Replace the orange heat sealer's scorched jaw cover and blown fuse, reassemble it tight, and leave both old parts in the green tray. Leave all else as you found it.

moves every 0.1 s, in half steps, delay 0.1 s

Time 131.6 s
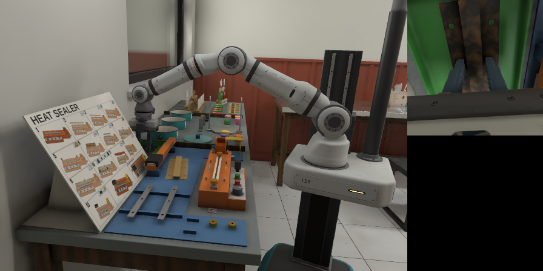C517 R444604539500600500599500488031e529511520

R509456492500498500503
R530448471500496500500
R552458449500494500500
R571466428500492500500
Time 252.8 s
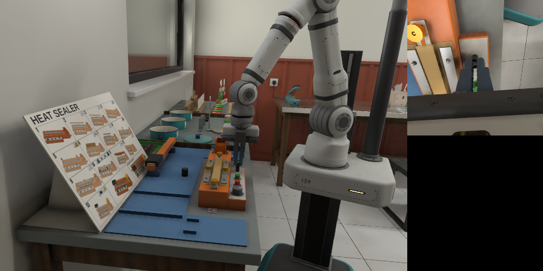C517 R533592475500600500599500488005e589461493

hold
hold
R500500500500500500506
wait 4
R500480500
R499458502
R497446501
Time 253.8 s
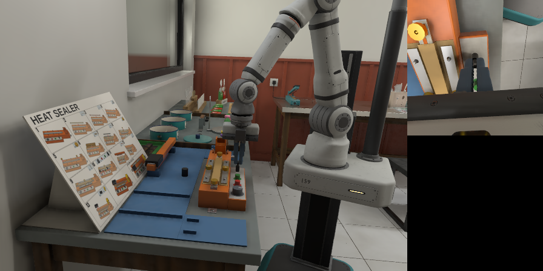C517 R533588475500600500599500488005e592459494

R492450502
R468468507
R441488515
R409504522
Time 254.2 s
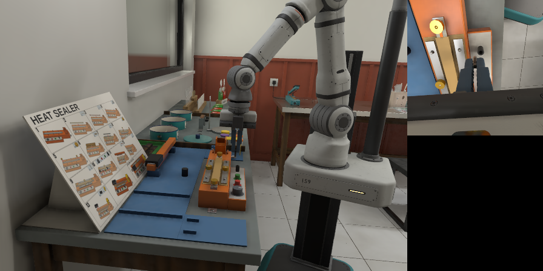C517 R527581476500600500599500488005e593459495

R390508527
R382508534
R381508538
R384508549
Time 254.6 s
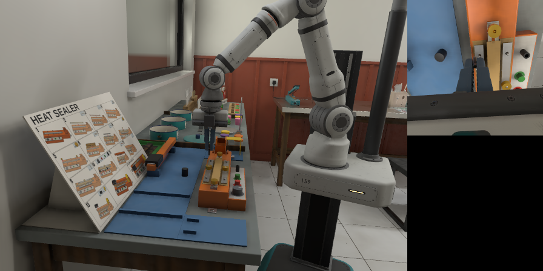C517 R503582484501600500599499488005e575465495

R390508559
R398508571
R403508578
R405508582
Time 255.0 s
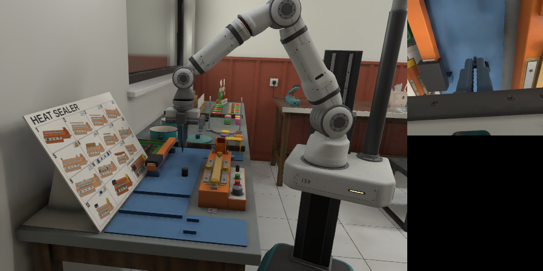C517 R482584498500600500599500488005e559474500

R407508583
R407510583
R411516580
R424528569
